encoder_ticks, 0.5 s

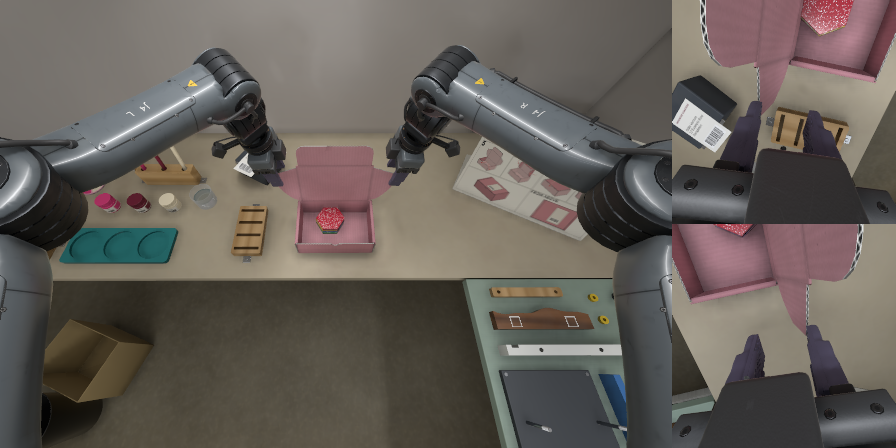R joints 101 18 -109 61 -72 16 44, 657 -152 228, 14 11 -98, 99 0 14, 44. L joints 102 19 -111 63 -70 17 46, 654 152 227, 14 -11 -98, -99 0 -14, 44. Torso joints 618. Base. Head 0 62. Camera 225 0 752, 47 0 -88, 0 -100 0
3200,2255,813,2738,1232,2227,2554,44,3212,2260,789,2762,1251,2237,2576,44,618,0,0,2048,2048,2752

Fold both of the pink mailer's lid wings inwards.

3189,2173,779,2585,1229,2281,2489,44,3199,2187,759,2617,1251,2290,2516,44,618,0,0,2048,2048,2752
